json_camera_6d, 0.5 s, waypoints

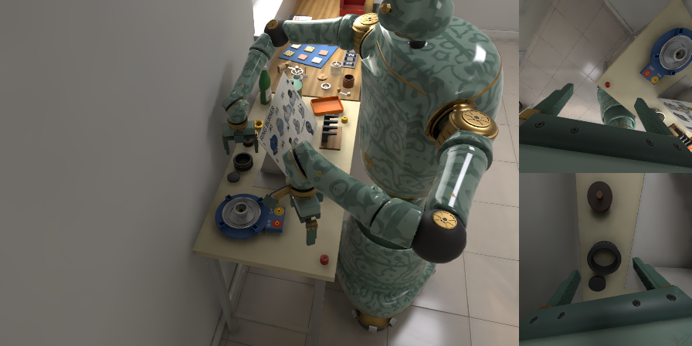R -64 -85 1472, 8 66 74, 100 -7 -4, 94. L 106 118 986, 7 67 74, -26 -70 67, 110. Base. Camera 1102, -7 -67 -74
{"right": {"position": [-0.064, -0.085, 1.472], "rotation": [-0.028, -0.744, 0.668, 0.997, -0.073, -0.039], "gripper": 0.094}, "left": {"position": [0.106, 0.118, 0.986], "rotation": [-0.964, 0.237, -0.121, -0.256, -0.701, 0.665], "gripper": 0.110}, "base": [0.000, 0.000, 0.000]}

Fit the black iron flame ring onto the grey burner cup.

{"right": {"position": [-0.062, -0.050, 1.511], "rotation": [-0.012, -0.737, 0.676, 0.997, -0.060, -0.048], "gripper": 0.094}, "left": {"position": [0.106, 0.119, 0.986], "rotation": [-0.964, 0.237, -0.121, -0.256, -0.701, 0.665], "gripper": 0.110}, "base": [0.000, 0.000, 0.000]}
